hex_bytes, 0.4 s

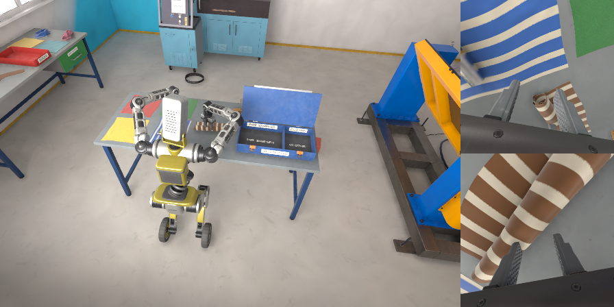R -137 1338 1525, 0 100 0, 79 0 -61, 46. L -351 1263 1595, 17 99 -3, 68 -10 73, 50. Base. Camera 1386, 2 73 68, 100 -2 0

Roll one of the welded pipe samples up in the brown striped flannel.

85D7C481080080080094B8008008008008008008C0800800800
